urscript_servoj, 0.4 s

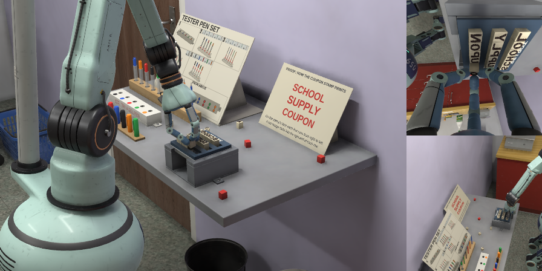R joints -30 10 132 -39 45 91, 316 76 119, 10 -38 -92, 85 -44 28, 7, tips 0 -17 146, 13 8 146, -2 1 140. Torso joints 291. Base. Camera -531 -1244 868, 50 75 -43, 82 -57 -4
servoj([-0.5208, 0.1832, 2.3076, -0.6726, 0.7771, 1.5831])
rq_move(242)
set_thumb([0.000, -0.017, 0.146])
set_index([0.013, 0.008, 0.146])
set_middle([-0.002, 0.001, 0.140])
set_torso([0.291])
set_base([0.000, 0.000, 0.0000])

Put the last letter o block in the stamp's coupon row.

servoj([-0.5270, 0.2033, 2.3159, -0.6966, 0.7569, 1.6150])
rq_move(255)
set_thumb([0.000, -0.004, 0.139])
set_index([0.003, -0.008, 0.137])
set_middle([-0.003, 0.002, 0.141])
set_base([0.000, 0.000, 0.0001])
